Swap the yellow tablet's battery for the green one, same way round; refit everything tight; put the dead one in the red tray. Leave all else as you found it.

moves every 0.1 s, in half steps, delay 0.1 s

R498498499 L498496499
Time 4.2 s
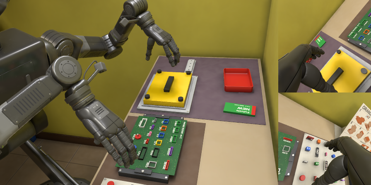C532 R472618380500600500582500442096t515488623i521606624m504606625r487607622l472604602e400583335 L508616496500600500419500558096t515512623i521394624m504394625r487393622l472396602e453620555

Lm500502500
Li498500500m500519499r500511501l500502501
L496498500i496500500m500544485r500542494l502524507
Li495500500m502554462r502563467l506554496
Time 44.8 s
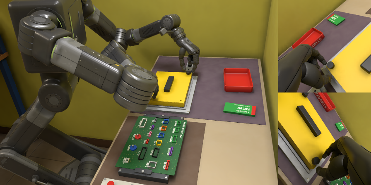C532 R493646479504599485600497506013t516526625i515566625m506543574r490540566l478539560e487594408 L542646529491598482417502556013t515472624i515432625m506456574r490460566l478461559e463626587

R501498569t499500500e522518576 L455498450
R534498551e515496538 L431500485
R550498496 L453500527t509492500
R535498441 L505496562t502498500e484494532
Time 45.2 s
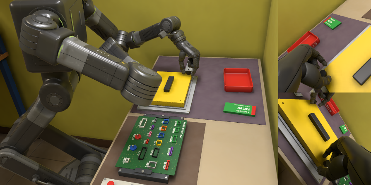C532 R492646489504599485600497506013t515527624i515567625m506543574r490540566l478539560e491597420 L537646522491598482417502556014t514474625i515434625m506456574r490460566l478461559e462629584

R498498428 L544498549
R461500447t494502500 L566498521t500501500i499504499
R451502502t494505499 L540500469i499508499
R463500555e519530574 L495498435i500502500
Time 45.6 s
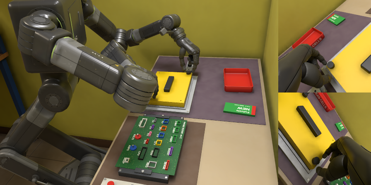C532 R493646479504599485600497506014t516526625i515566625m506543574r490540566l478539560e487594408 L542646529491598482417502556013t515472624i515433626m506456574r490460566l478461559e463627586

R499498568t500501500e526514578 L455498450
R536496552e519494540 L433500486t507496500i500499500
R550496496e503478479 L456500530t509492500
R535498441e482472429 L502498563t502498500
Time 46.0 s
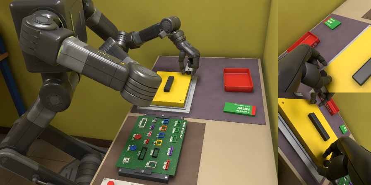C532 R492646489504599485600497507012t515528624i515567625m506543574r490540566l478539560e491597420 L537646522491598482417502556014t514475625i515434626m506456574r490460566l478461559e462629583

R496500429t500499500e475482425 L544496549
R460500448t494501499e478504461 L567498519t499500500i499505499
R451502502t492505499e498522517 L542500469t499500500i499509499
R465500556e517532573 L496498434i499502500
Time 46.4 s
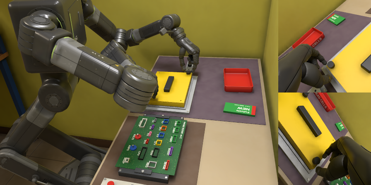C532 R493646479504599485600497506014t517526625i515566625m506543574r490540566l478539560e487594408 L542646529491598482417502556013t516472625i515432626m506456574r490460566l478461559e463627586

R499498568t499501500e522518576 L455498450
R535498549e516496536 L433500486t507496500i500499500
R550496496 L454500529t509491500
R536498442 L502498563t503498500
